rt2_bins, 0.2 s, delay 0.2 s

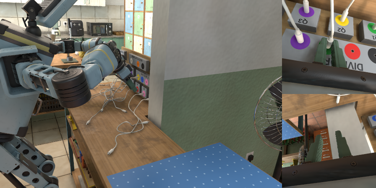R 480 -330 235, 57 0 -82, 1 100 0, 28. L 703 285 154, 53 0 -85, 0 100 0, 12. Base. Camera 65 -1217 568, 43 83 -35, 89 -45 3

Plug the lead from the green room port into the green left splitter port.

0 128 128 128 128 128 128 190 125 129 128 128 128 128 254 128 128 128
